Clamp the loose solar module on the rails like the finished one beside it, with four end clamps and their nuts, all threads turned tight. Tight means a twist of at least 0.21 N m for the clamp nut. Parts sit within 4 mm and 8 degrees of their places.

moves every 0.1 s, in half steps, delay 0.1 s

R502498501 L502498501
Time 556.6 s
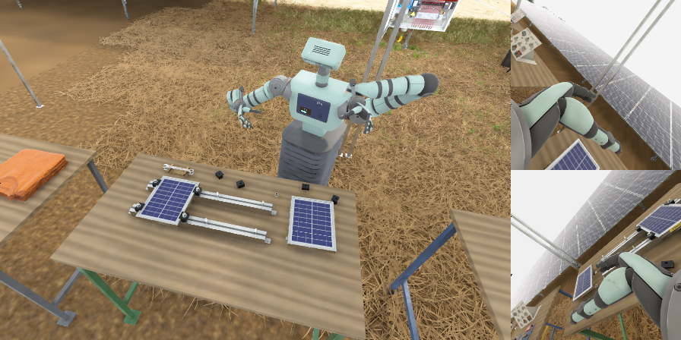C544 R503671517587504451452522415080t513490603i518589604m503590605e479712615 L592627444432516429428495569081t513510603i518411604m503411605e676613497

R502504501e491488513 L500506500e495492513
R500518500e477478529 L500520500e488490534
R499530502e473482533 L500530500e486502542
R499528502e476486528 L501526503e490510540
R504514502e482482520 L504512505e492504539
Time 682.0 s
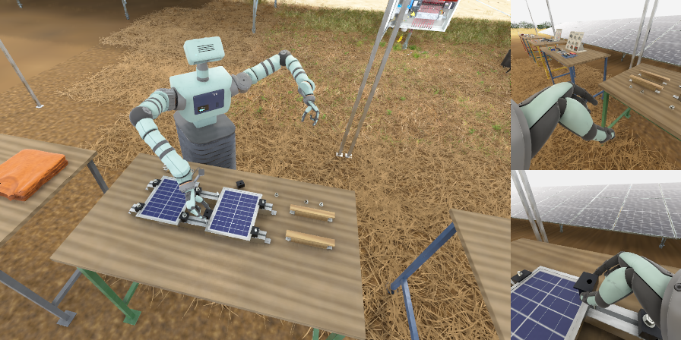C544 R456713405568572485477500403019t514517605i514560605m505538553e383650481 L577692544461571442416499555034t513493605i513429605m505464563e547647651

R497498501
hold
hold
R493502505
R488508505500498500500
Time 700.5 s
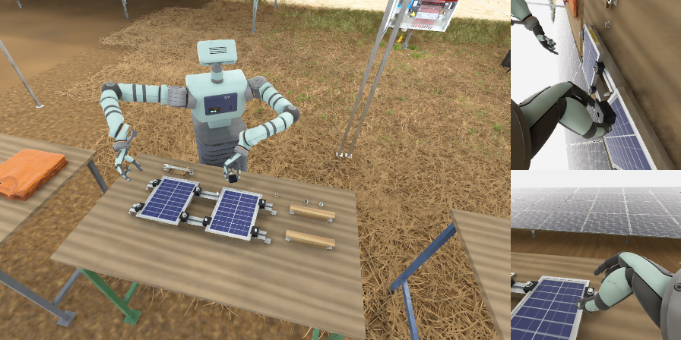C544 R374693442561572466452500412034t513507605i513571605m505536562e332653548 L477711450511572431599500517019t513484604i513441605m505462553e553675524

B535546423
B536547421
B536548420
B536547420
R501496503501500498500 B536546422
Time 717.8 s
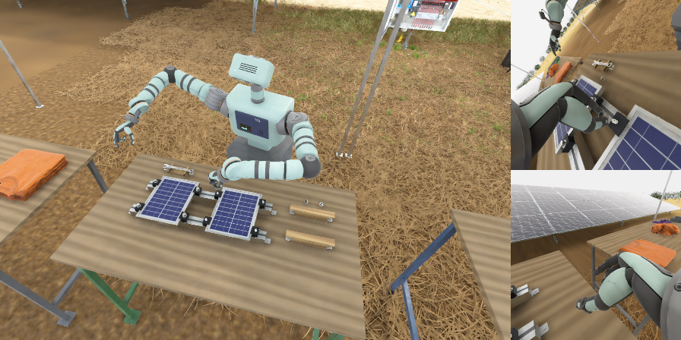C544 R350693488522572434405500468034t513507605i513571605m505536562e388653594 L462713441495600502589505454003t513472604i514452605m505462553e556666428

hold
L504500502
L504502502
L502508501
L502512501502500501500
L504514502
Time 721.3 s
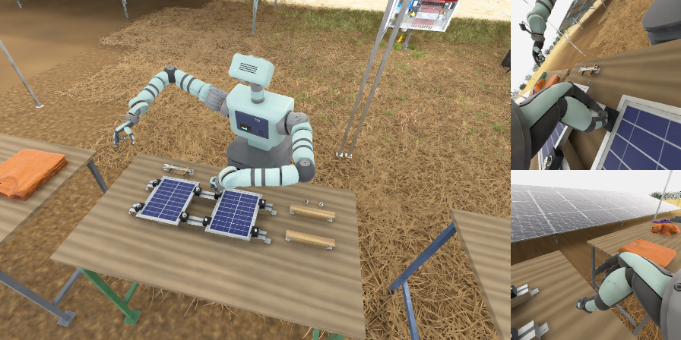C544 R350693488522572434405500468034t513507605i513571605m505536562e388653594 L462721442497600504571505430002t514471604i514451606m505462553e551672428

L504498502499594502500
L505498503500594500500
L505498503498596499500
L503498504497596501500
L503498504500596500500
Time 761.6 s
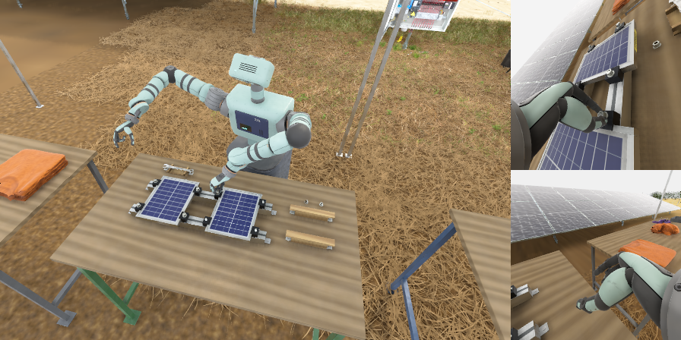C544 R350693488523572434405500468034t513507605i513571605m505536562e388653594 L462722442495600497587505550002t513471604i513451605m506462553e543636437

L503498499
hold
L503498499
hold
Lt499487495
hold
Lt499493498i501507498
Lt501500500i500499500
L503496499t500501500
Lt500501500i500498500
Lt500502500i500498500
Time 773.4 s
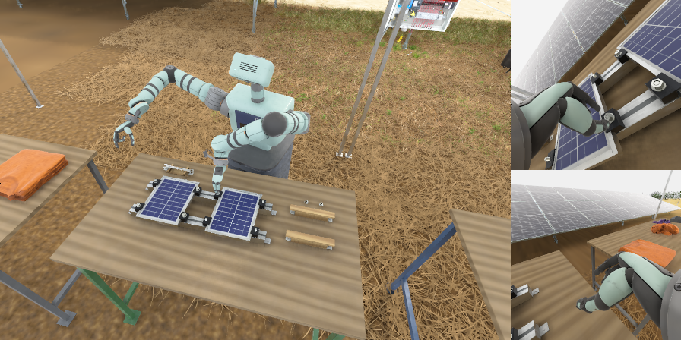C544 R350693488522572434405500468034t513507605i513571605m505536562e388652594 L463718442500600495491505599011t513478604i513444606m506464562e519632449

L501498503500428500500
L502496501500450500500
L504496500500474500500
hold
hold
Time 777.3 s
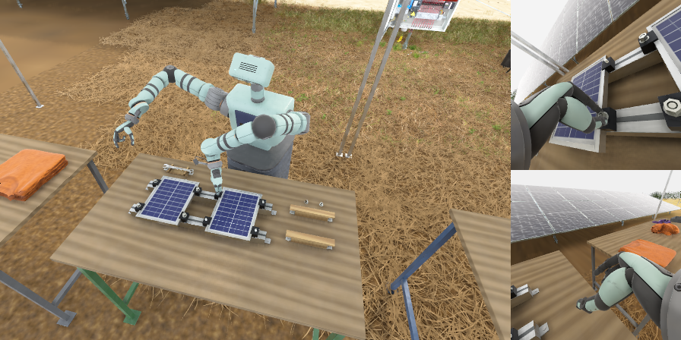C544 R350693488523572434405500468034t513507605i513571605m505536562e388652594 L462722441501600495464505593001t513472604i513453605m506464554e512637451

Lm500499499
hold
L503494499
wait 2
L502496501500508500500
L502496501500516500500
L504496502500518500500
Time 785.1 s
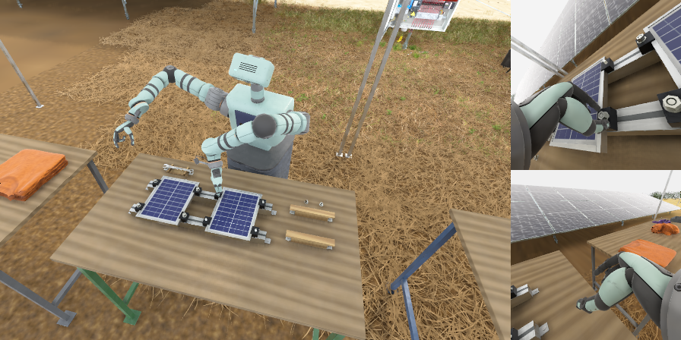C544 R350693488523572434405500468034t513507605i513571605m505536562e388652594 L462722442502600494467506594011t513478604i513444605m505464563e513636451

Lt500495500i500504500
Lt500495500
Lt500495500i500504500
Lt500499500i500504500
Lt500501500i500504500
Li500504500
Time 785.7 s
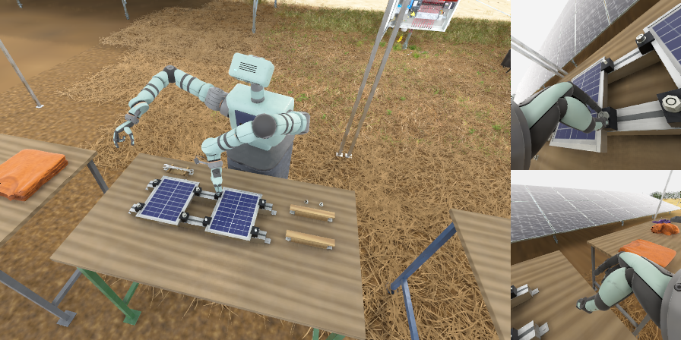C544 R350693488523572434405500468034t513507605i513571605m505536562e388652594 L462722442502600494467506594005t513474605i513450605m505464563e513636451

hold
Lt501488497i502510497m500500499
Lt503477492i504519491m500500497
Lt503470486i505526485
Lt503472487m500500497
Lt503472487i505526486m500500497
hold
Lm500500497
hold
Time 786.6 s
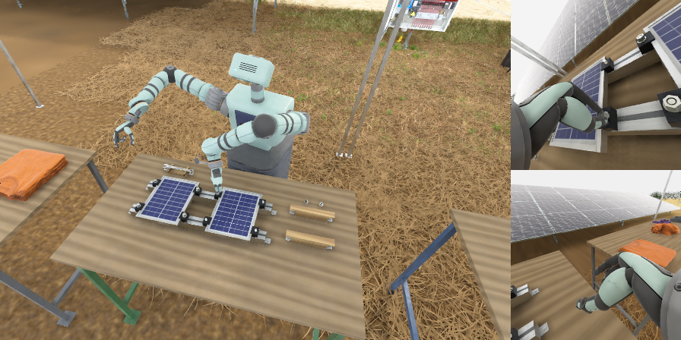C544 R350693488523572434405500468034t513507605i513571605m505536562e388652594 L462722442502600495467506594001t513471604i514452605m505463557e513636451

L503498499
Li505526485m500500498
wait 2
L502498501500512500500i505526486m500499498
L502498501499522502500
L504498500499516502500
L503498499500506500500
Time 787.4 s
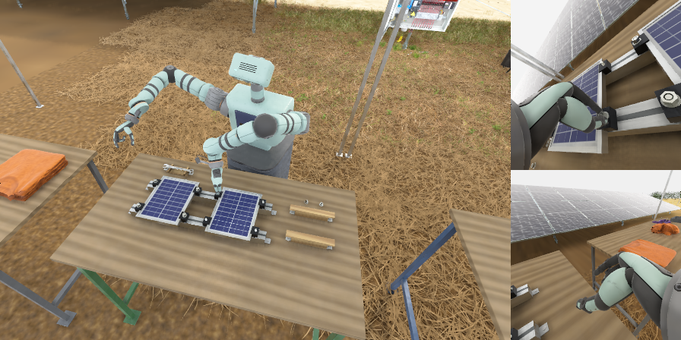C544 R350693488523572434405500468034t513507605i513571605m505536562e388652594 L462722442501600494475506597001t513471604i514452605m505463554e514636450

hold
L502498501
L502498501500502500500
L503498499500512500500
L503498499500520500500
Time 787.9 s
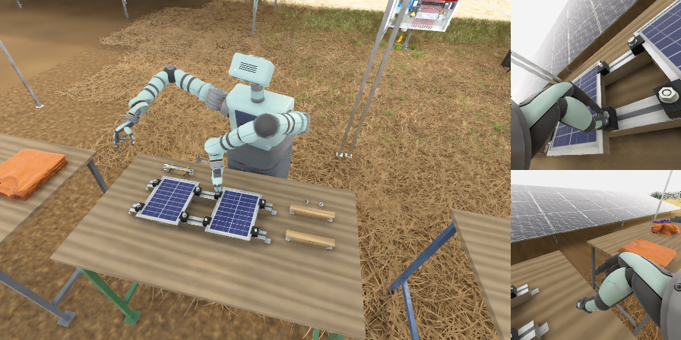C544 R350693488523572434405500468034t513507605i513571605m505536562e388652594 L463722442501600494481506598002t514472604i514452605m505462553e515635450

L502498501500516500500
hold
hold
hold
L503498499499512502500
L503498499499522502500
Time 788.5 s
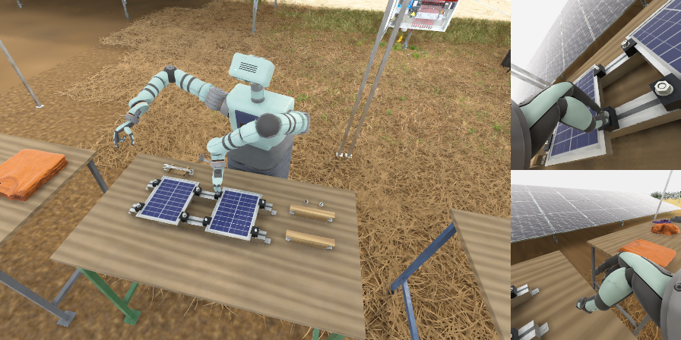C544 R350693488523572434405500468034t513507605i513571605m505536562e388652594 L463722442501600494488506599001t515471604i513452605m505462553e516635449

L502498501500516500500
Lt499472487
L500498500
hold
L500498500500502500500
L501498498500508500500
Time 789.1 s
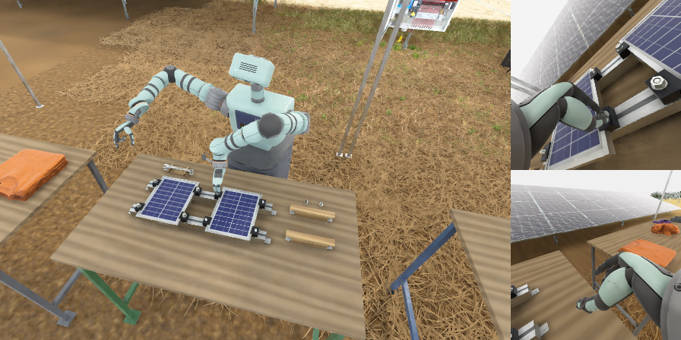C544 R350693488523572434405500468034t513507605i513571605m505536562e388652594 L463722442500600494498506600001t516471604i513452605m505462553e518634448

L501498498500514500500t497473487i505527485
L500498500499510502500
hold
L500498500500502500500
hold
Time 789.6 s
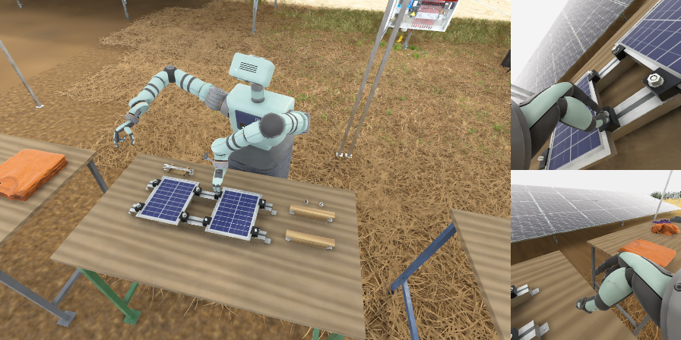C544 R350693488523572434405500468034t513507605i513571605m505536562e388652594 L463722442500600494505506600001t516471604i513452605m505462553e519633448

hold
L503498499500508500500
L503498499500514500500t496473487
L500498500500512500500
hold
hold
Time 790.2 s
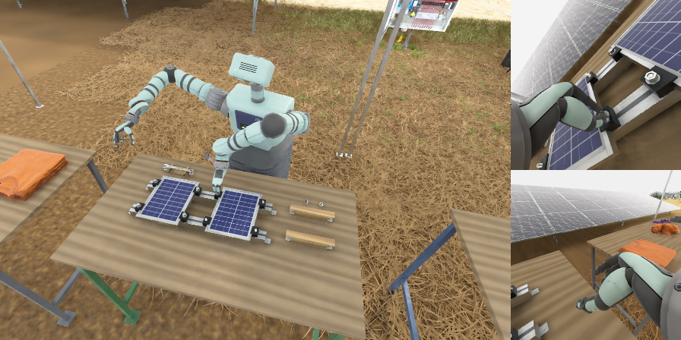C544 R350693488523572434405500468034t513507605i513571605m505536562e388652594 L463722442500600494512506599001t517471604i513452605m505462553e520633447

Lt494473487
L500498500499502502500
L500498500499508502500
L500498500500514500500
L500498500500512500500
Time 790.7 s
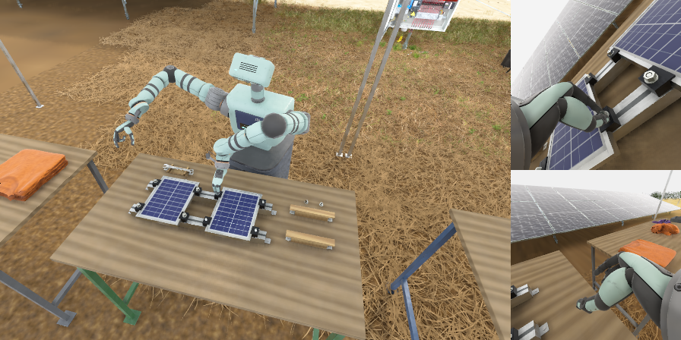C544 R350693488523572434405500468034t513507605i513571605m505536562e388652594 L463722442499600494517506598002t517471604i513452605m505462553e521633447

hold
Lt493472486i506528484
hold
hold
L501498498500508500500
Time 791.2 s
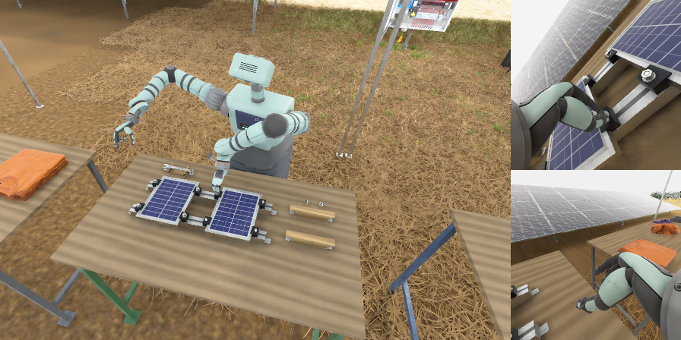C544 R350693488523572434405500468034t513507605i513571605m505536562e388652594 L463722442499600494518506598001t517471604i513452605m505462553e522633446

L501498498500512500500t492473486i505528484
hold
L502498501
hold
hold
L500498500500508500500
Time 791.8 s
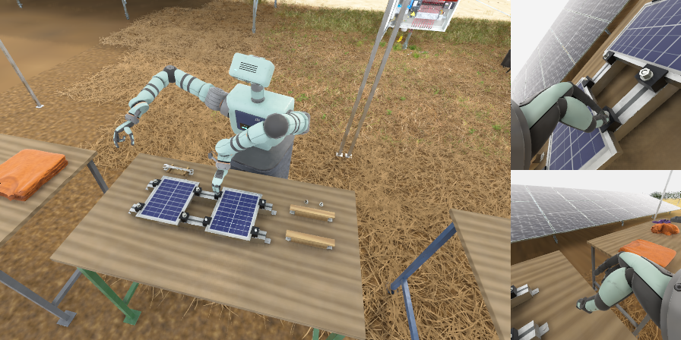C544 R350693488523572434405500468034t513507605i513571605m505536562e388652594 L463722442499600494523506597002t517471604i513452605m505462553e523633446

L500498500500514500500t490472487e513506489
hold
hold
Lt499475488i505527484
Lt509491495i504522487
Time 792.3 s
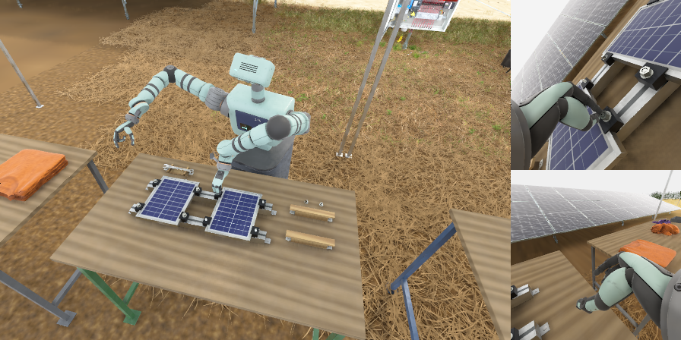C544 R350693487522572434405500468034t513507605i513571605m505536562e388652594 L463722440498600494528506596000t505452596i515459603m505462553e525633444

L500490516499502502500t510493497i504519489
L500478516
L500470513i504520488
L499478511
Lt507490495i502512492
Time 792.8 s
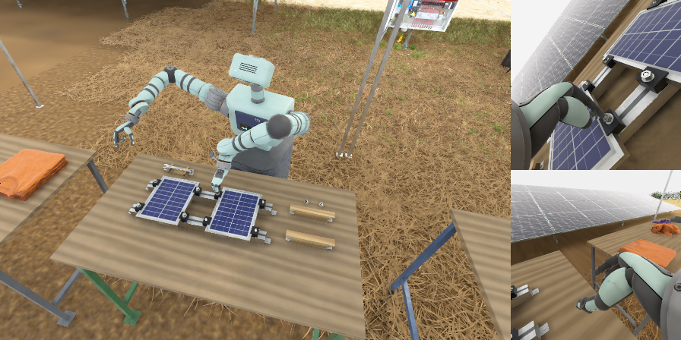C544 R350693488522572434405500468034t513507605i513571605m505536562e389652594 L463719441498600494529506595000t508453597i516466600m505462553e526631445

Lt506496499i501504498m500499498
L504500497t504511508i498488507m500502509
Lt503512508i498488506m500502510
Lt504509506i500491504
Lt505506502i501495501m500500504
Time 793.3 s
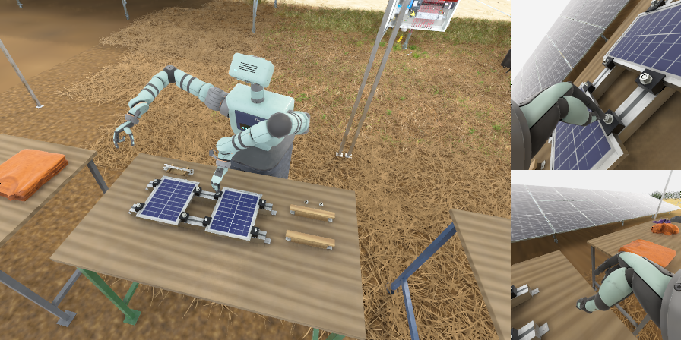C544 R350693488523572434405500468034t513507605i513571605m505536562e388652594 L462719441498600494529506595000t507457602i515464602m505464558e526631445

Lt505501501i501497501m500500501
Lt504500500i500498501m500500499
Li500499501m500500498
Lt505507501i501496502m500504501
Lt506507500i502492501m500501505
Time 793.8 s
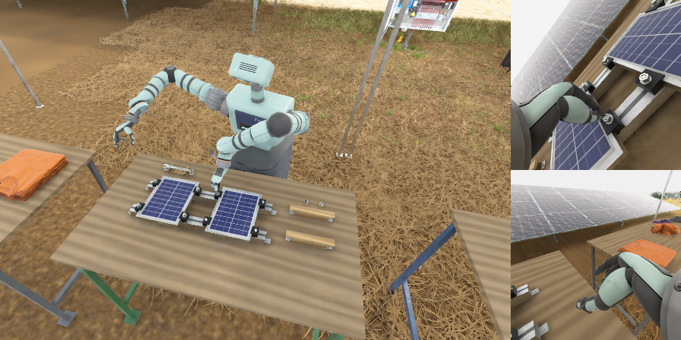C544 R350693488523572434405500468034t513507605i513571605m505536562e388652594 L462718442498600494529506595000t508459603i516461603m505463560e526631445

Lt505509501i501493501m499498508
Lt504513502i501493501m499497509
Lt503516502i500491501m499496509
Lt502511501i500492501m500495508
Li500490501m500495508
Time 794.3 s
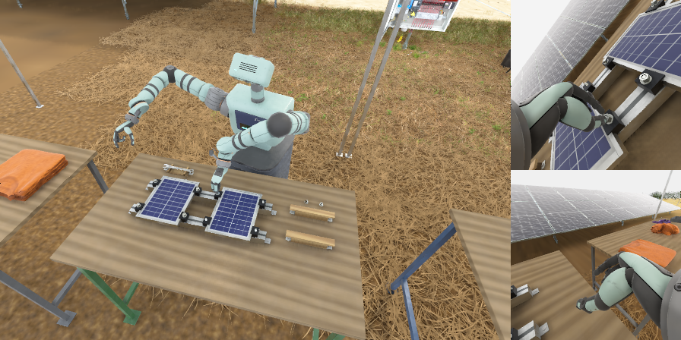C544 R350693488523572434405500468034t513507605i513571605m505536562e388652594 L462718442498600494529506595004t512474604i518453603m504462572e526631445

Li500489502m500494508
Lt500501500i500489501m500494508
Li500490501m500495507
Li500493500m500497506
Lm500498505
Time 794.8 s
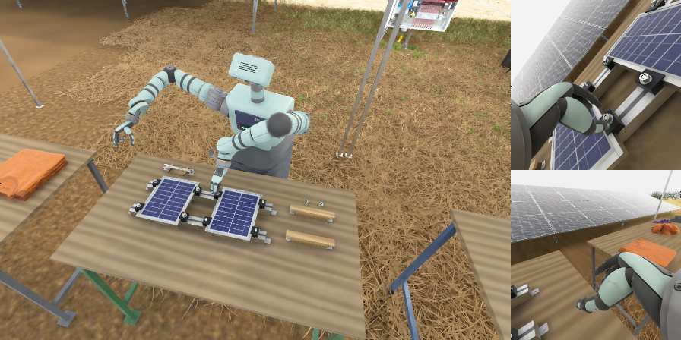C544 R350693488523572434405500468034t513507605i513571605m505536562e388652594 L462718442498600494529506595019t513478605i518438605m504454583e526631445

Lm500498505
Lm500498504
L502496501500496500500m500498504
L502498501500490500500m500498504
L502498501500482500500m500498504
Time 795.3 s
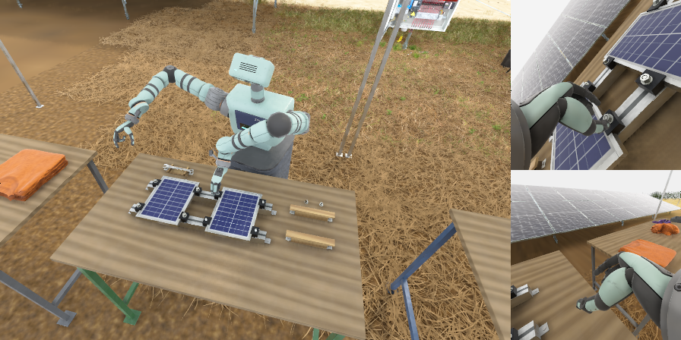C544 R350693488523572434405500468034t513507605i513571605m505536562e388652594 L462718442498600494526506596023t513478605i518435605m504450592e525631446

L502498501500474500500m499498504
L502498501500470500500m499498504
L502498501500468500500m500498504
L502496501500466500500m500497504
L502496501500468500500m500497504
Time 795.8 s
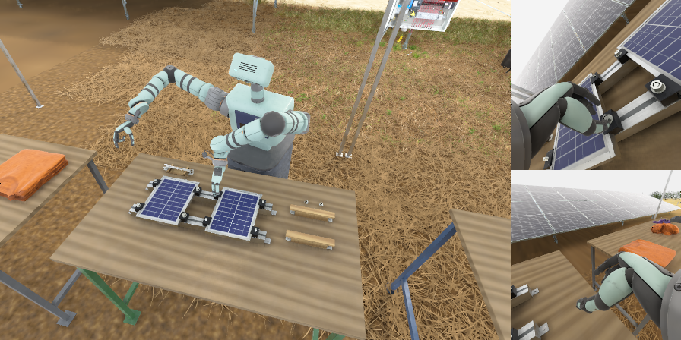C544 R350693488523572434405500468034t513507605i513571605m505536562e388652594 L462719441500600494501506600025t513478605i518435605m504447598e520632448

L502498501500468500500m500497504
L502498501500466500500m500497503
L502498501500466500500m500496503
L502498501500468500500m500497503
L502498501500468500500
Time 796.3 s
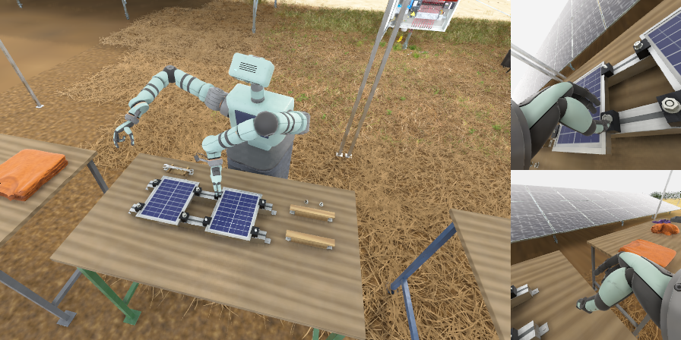C544 R350693488523572434405500468034t513507605i513571605m505536562e388652594 L462719441502600495469506595028t513478605i518435605m504442604e514634451

L503496499499468502500m500499501
L502498501499468502500
L502498501500470500500
L502498501500478500500
L503496499500486500500
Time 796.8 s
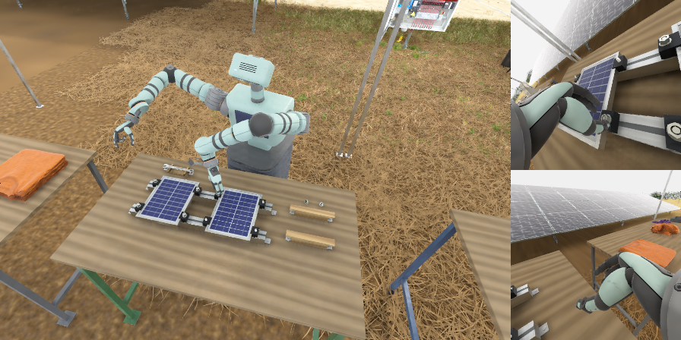C544 R350693488523572434405500468034t513507605i513571605m505536562e388652594 L462719441503600495443506582028t513478605i518435605m504440605e509637453

hold
L504498502500498500500
hold
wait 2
L503500499502502501500
L503504499502504501500
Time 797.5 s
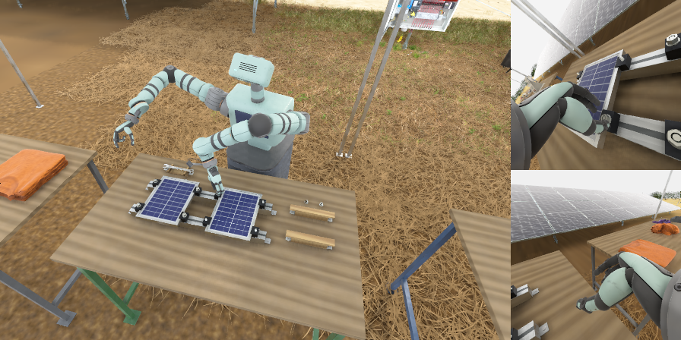C544 R350693488523572434405500468034t513507605i513571605m505536562e388652594 L462719441503600496440505580028t513478605i518435605m504440605e509638453

L504508502500504500500
L504510502500506500500
L504508502
L504504500499504502500
hold
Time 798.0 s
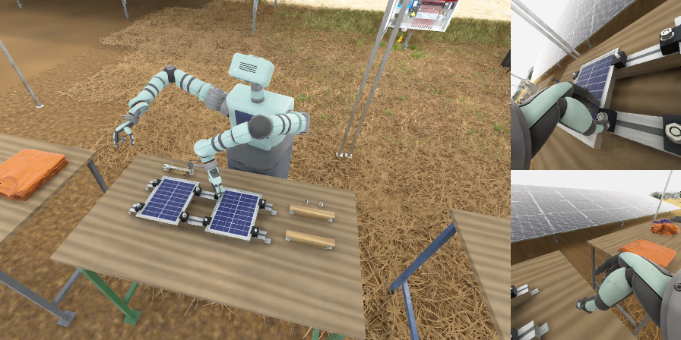C544 R350693488523572434405500468034t513507605i513571605m505536562e388652594 L462722441503600496443505582028t513478605i518435605m504440605e509639453

L502498501
hold
hold
Lt500493500m500505500
Lt501485499m500509499
Lm500510499
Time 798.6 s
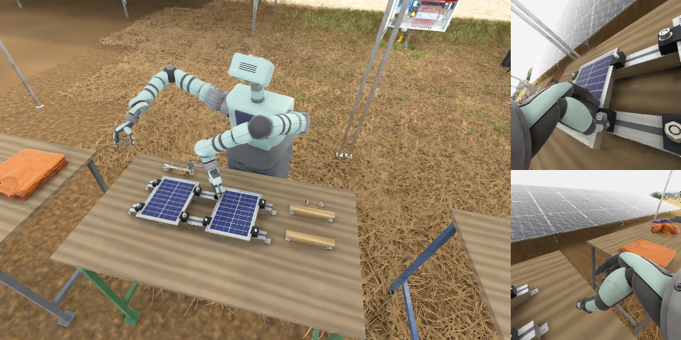C544 R350693488523572434405500468034t513507605i513571605m505536562e388652594 L462722441502600496444505582024t513475605i518435605m504442606e509639452

Lt501488498m500510498
Lt500483495m500510498
L505498498t500479493m500510497
Lt499478492m500511496
Lt497478491
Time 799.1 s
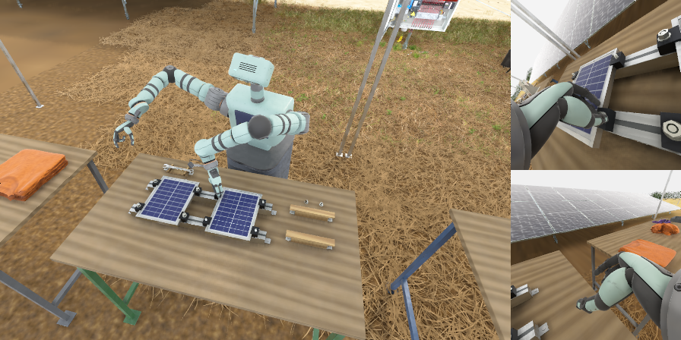C544 R350693488523572434405500468034t513507605i513571605m505536562e388652594 L461722442502600496444505583012t515467605i518435605m503451605e509639452

Lt493480492
Lt491482492
Lt489484492
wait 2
L509498500501508498500
L509498500501516498500
L509498500500518500500
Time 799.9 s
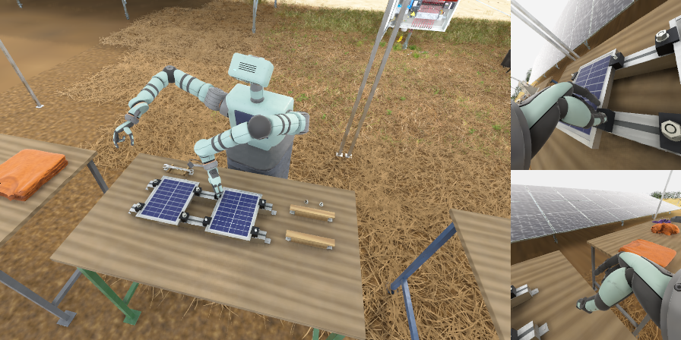C544 R349694488523572434405500468034t513507605i513571605m505536562e388652594 L461722441502600496446505584012t513467605i518435605m502451606e509639452

L509498500500516500500
L509498500500510500500
hold
L509498500
hold
